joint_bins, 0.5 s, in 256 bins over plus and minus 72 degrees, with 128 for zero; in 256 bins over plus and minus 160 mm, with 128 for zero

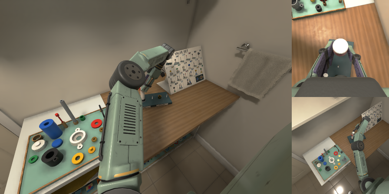R joints 22 114 120 51 74 111 41, 735 -337 934, 12 54 -83, 98 -22 0, 38. Torso joints 603. Base. Camera 228 -45 1342, 65 -40 -64, -52 -85 0

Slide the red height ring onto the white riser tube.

127 122 133 134 127 119 122 72 128 128 128 128
